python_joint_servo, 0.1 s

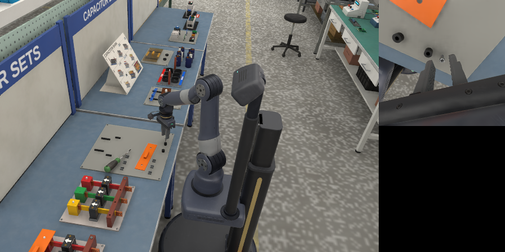R joints 40 16 105 0 60 -85, 321 -220 853, -1 1 -100, 71 -70 -2, 27. Torso joints 361. Base. Camera 87 1188 1945, 6 -81 -58, -99 -13 8
arm.servo_j([0.701, 0.280, 1.831, 0.000, 1.046, -1.490])
arm.gripper.move(0.027)
torso.move(0.361)
base.move(0.000, 0.000, 0.000)

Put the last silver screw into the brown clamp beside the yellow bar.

arm.servo_j([0.709, 0.293, 1.844, -0.001, 1.020, -1.497])
arm.gripper.move(0.019)
